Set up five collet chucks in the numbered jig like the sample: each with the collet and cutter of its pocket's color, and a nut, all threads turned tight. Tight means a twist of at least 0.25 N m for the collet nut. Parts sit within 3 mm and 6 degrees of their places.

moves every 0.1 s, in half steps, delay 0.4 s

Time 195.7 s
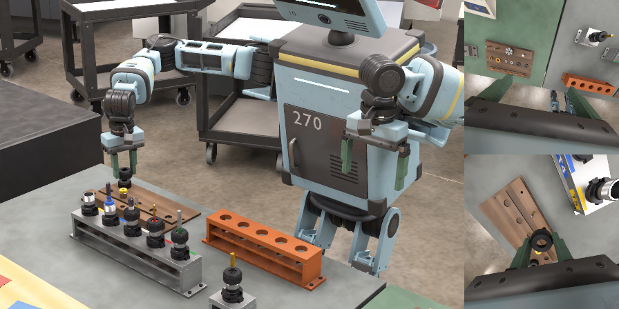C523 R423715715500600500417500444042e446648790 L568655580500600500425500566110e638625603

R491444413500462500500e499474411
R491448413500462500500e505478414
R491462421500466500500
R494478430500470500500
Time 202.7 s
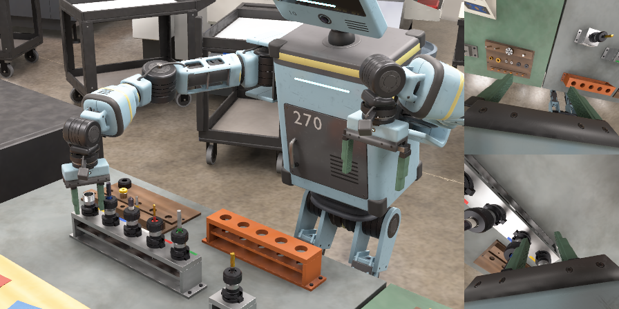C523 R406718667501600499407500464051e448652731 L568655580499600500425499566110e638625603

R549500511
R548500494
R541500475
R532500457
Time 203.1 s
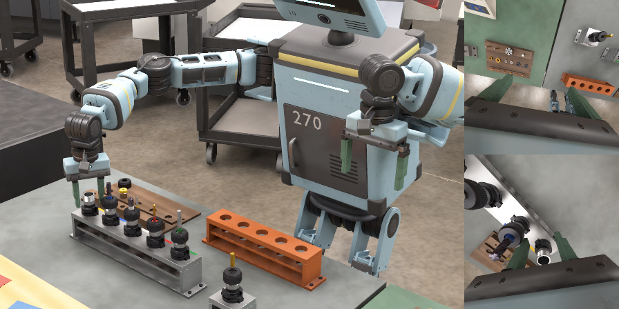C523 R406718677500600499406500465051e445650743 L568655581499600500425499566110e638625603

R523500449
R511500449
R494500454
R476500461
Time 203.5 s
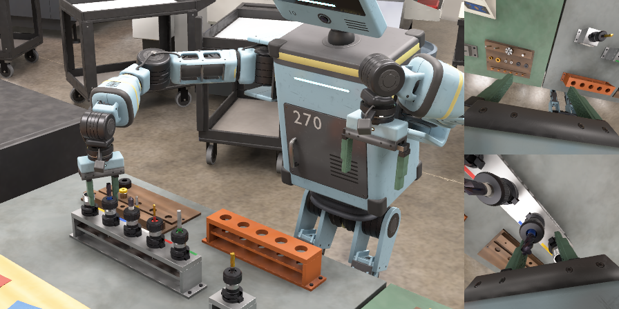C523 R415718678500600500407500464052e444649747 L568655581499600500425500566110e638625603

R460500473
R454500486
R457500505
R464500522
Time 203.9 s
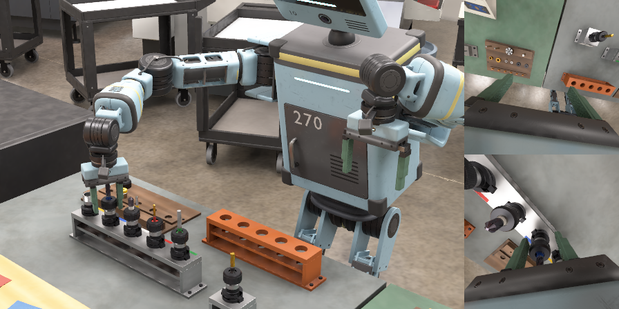C523 R418718668501600500407501464052e446650738 L569655581499600500425500566110e638625603

R471500538e492492521
R478502547e486490536
R491502549
R506502546
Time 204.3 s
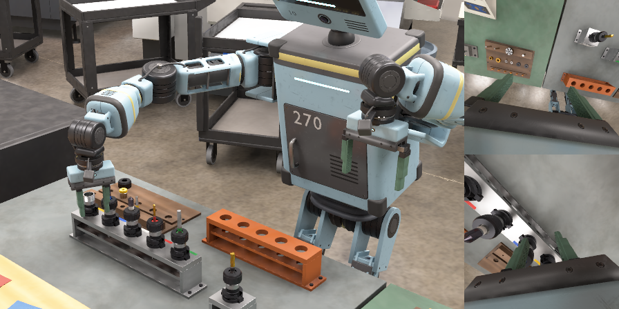C523 R410718664501600499407501464052e449652730 L568655580499600500425500566110e638625603

R526502537
R542502526
R549502511
R550500495
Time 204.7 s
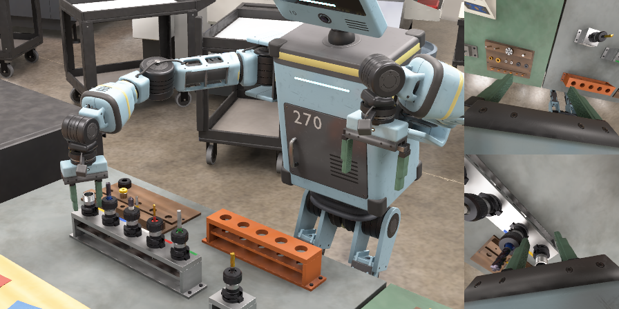C523 R405718672501600499406500465050e447651736 L568655580500600500425500566110e638625604

R541502475
R531500461
R518500469
hold
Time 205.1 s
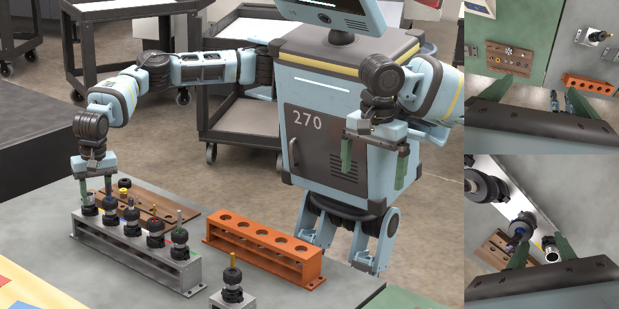C523 R411718679500600499407500464051e444649747 L568655581499600500425500566110e638625604

hold
hold
hold
R504500478e506494479
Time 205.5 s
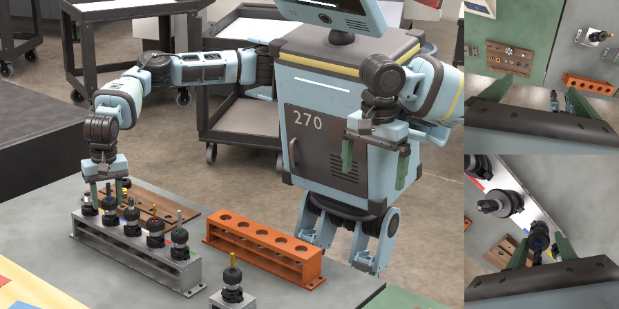C523 R417718674501600499407500464052e444649745 L569655580499600500425499566110e638625604

R505500460
R494500454
R476500461
R460500473
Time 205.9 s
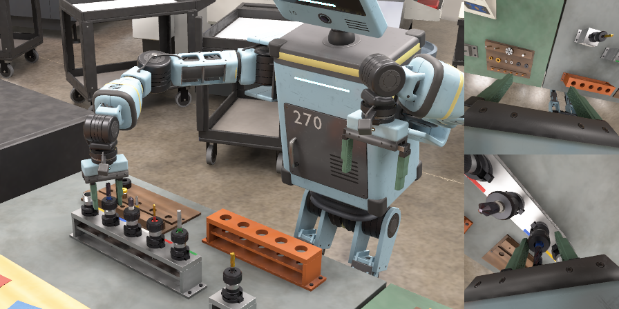C523 R417718674501600499407500464052e444649744 L568655581499600500425500566110e638625604

R454502486
R459502505
R464500522
R471500538
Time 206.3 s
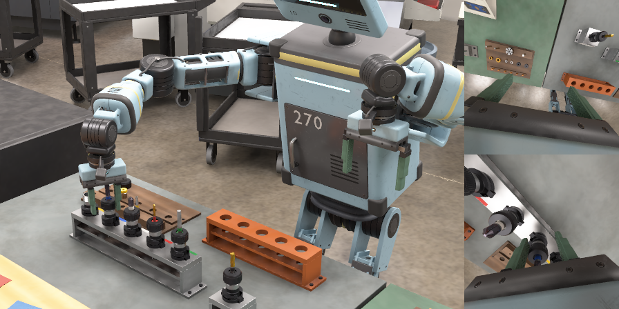C523 R417718665501600499407501464052e447650735 L569655580499600500425499566110e638625604

R480502547
R491502549
R506500548e482486556
R526502539e484482554
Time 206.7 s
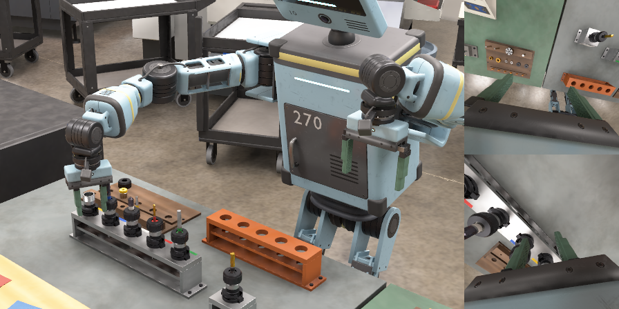C523 R408718665501600499407501464051e449652730 L568655580499600500425499566110e638625604

R542502528e487486549
R549502513e492492535
R548500494
R543500475
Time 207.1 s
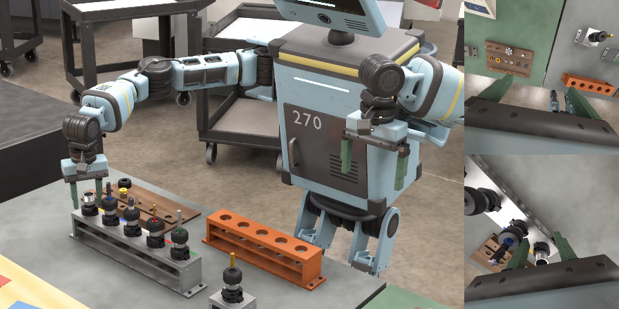C523 R405718675500600499406500465051e446651740 L568655580500600500425500566110e638625604

R536500460
R529500464
R518500481
R508500499
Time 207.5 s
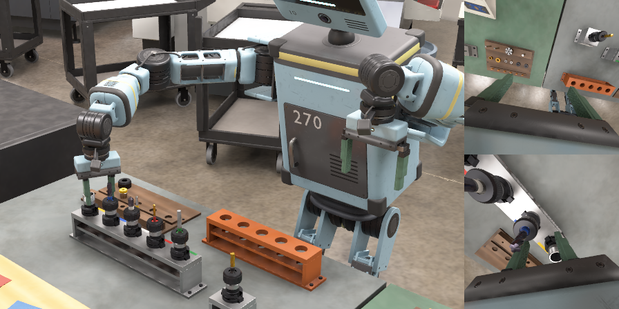C523 R413718679500600500407500465051e444648748 L568655581500600500425500566110e638625604

hold
hold
R500500498500500500460
R500502498500500500460
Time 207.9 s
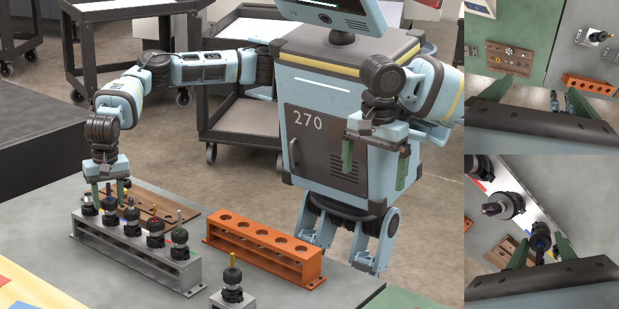C523 R419718673501600500407500464052e444649745 L569655580499600500425499566110e638625604

R500502500500500500460
R500500500500500500490
R500500500500508500490
R500500500500544500490
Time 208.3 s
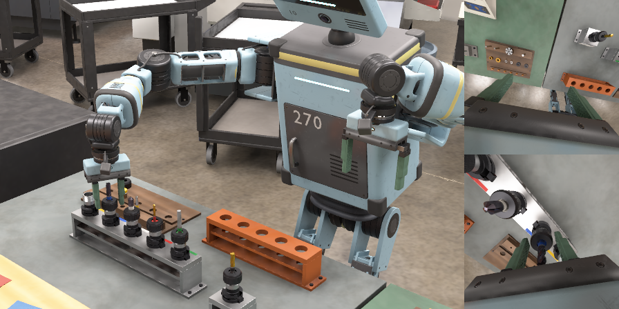C523 R419718674501600499407500464051e444648745 L568655581499600500425500566110e638625604

R498502500500584500500e500494498
R498502500500606500500
R500500500500612500500
R500500500500612498500e500494498
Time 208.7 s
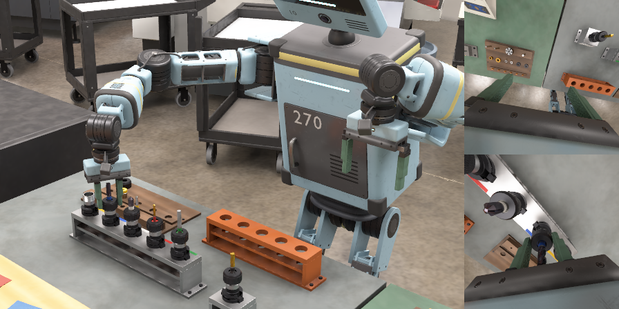C523 R419718674501600499406500466041e444649745 L568655581499600500425500566110e638625604

R500500500500612498500
R500502500502612500500
R502502500500604500500e500496498
R500502500500566500500
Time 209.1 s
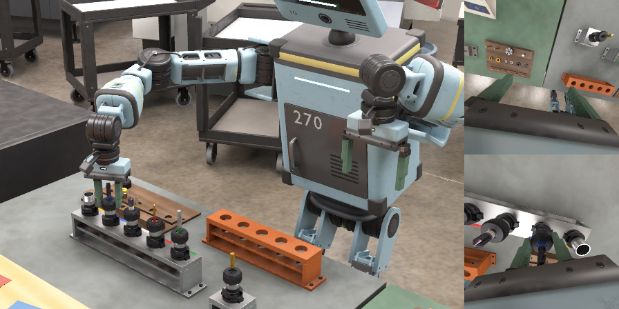C523 R419718674500600499406500533041e444648745 L568655581499600500425499566110e638625604

hold
R500500500500508500500
hold
hold
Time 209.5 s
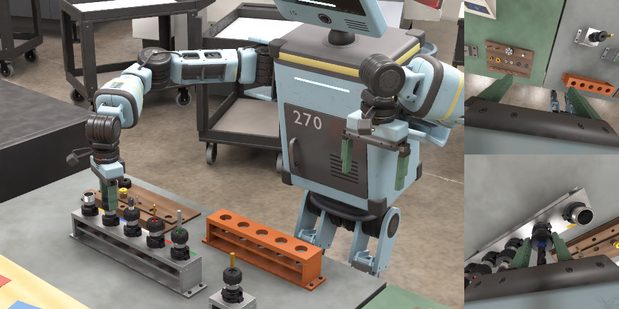C523 R419718674500600500457500590042e444647745 L568655581499600500425500566110e638625604

R500500500500530500500
R500500500500556500513
R500500500500544500500
hold
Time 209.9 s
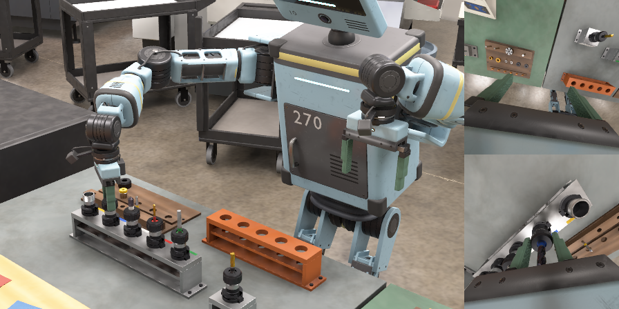C523 R419718674500600499467501594042e444646745 L568655580500600500425500566110e638625604

hold
R502500498
R516498501
R532494502
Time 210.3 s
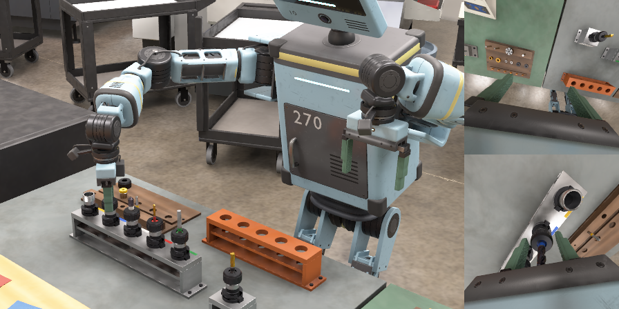C523 R419718674501600499492501600055e444647745 L568655580499600500425500566110e638625604

R536490504
R533486508500500500485e498482514
R532482524500494500500
R529482546500486500500
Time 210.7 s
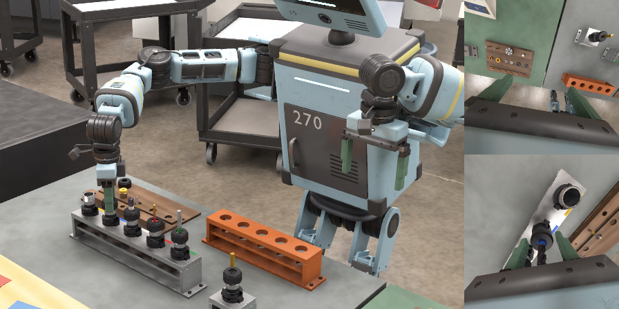C523 R420718674501600499493501600055e444646745 L568655580499600500425500566110e638625604

R513494575500476500500
R498510595500470498500
R486524603500468498500
R478528602500466500500e506510592
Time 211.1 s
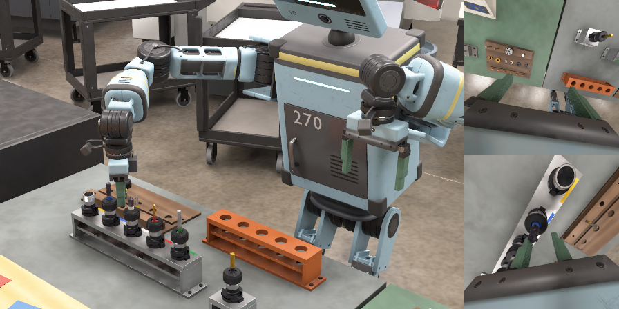C523 R428715676500600499491501600040e443643750 L568655580499600500425499566110e638625604

R478528602500466500500
R478526602502468500500
R478528602502468500500
R476530599500468500500
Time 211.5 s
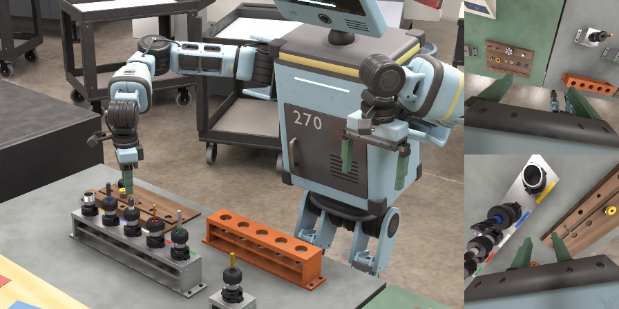C523 R428716695500600499471501596040e442644769 L568655581499600500425499566110e638625604

R476532599500468500500
R479534598502468500500
R480540590502470500500
R483546576500476500500
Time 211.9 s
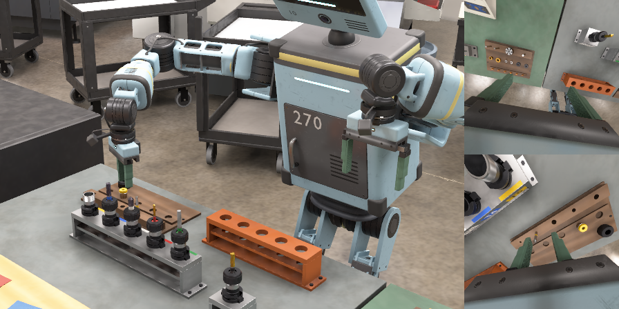C523 R423722717500600499449500586040e446647788 L568655580499600500425499566110e638625603

R489546549500484500500
R496536524
R499520506
hold
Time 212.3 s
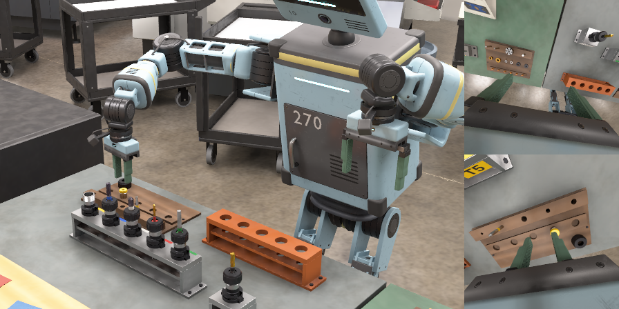C523 R418730738499600499430500571040e452652803 L568655581499600500425499566110e638625604

hold
hold
R500500500
hold
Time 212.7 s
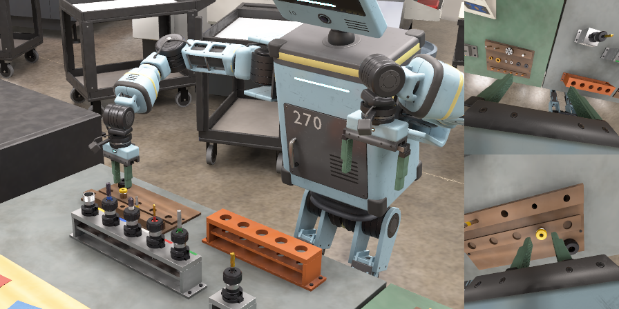C523 R417737745499600499425500566040e454653806 L568655580499600500425499566110e638625604

hold
R500510500500498500500
R500518500
R500524500
R500522502
R500514502
hold
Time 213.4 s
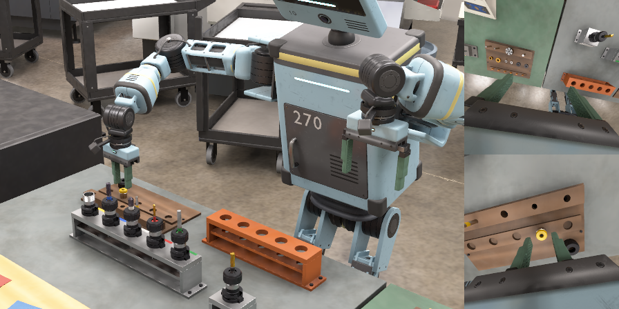C523 R417738744499600499425500566040e453653805 L568655580499600500425499566110e638625604

hold
R500500500500500500461
hold
hold
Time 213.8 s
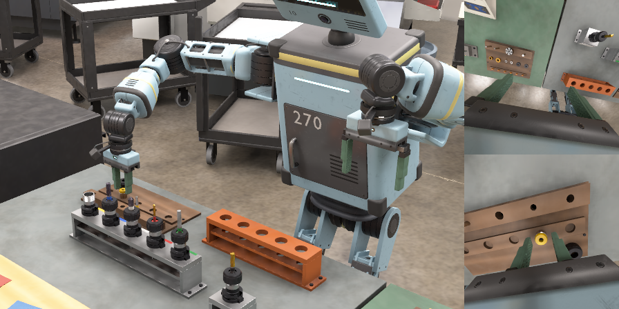C523 R416742745499600499425500566040e453654804 L568655580500600500425500566110e638625603

hold
R500498500
R500482498
R499462496
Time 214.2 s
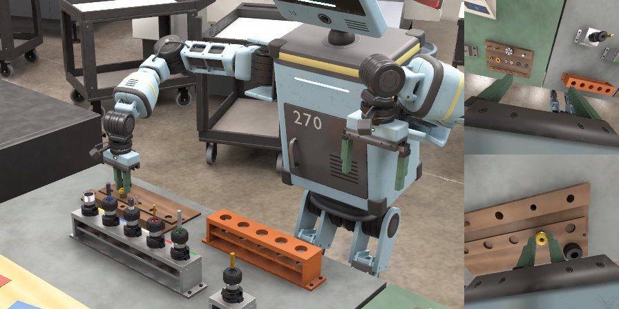C523 R416742745499600499425500566025e453654804 L568655580499600500425500566110e638625604

R495442481
R490430462
R483430436502500498500e475476455
R478440419
R475446408
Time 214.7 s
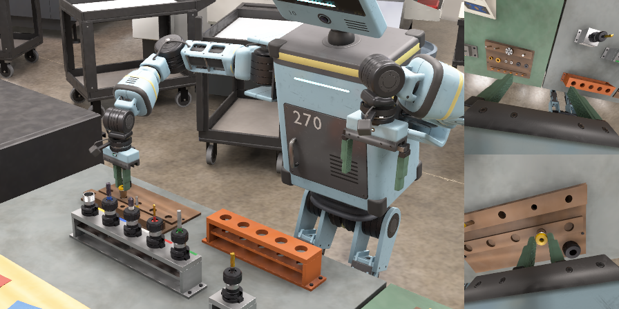C523 R416739744499600499425500566024e453653805 L568655580499600500425500566110e638625604

R478452407
R478454407
R478454407
R476456406e486476408
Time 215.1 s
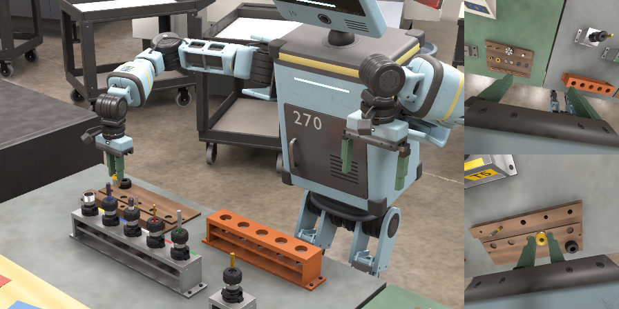C523 R413724732500600500424500566024e449649797 L568655581500600500425500566110e638626603

R475456408e491476403
R477460411e497482404
R480466419
R484484440
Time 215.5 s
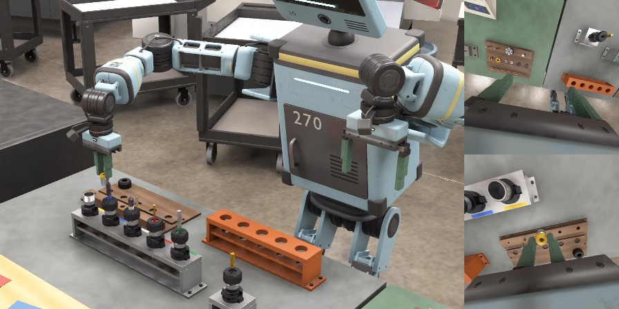C523 R409714712501600500425500566024e444645779 L568655581499600500425500566110e638625603

R490496462
R495502483
hold
R500498500
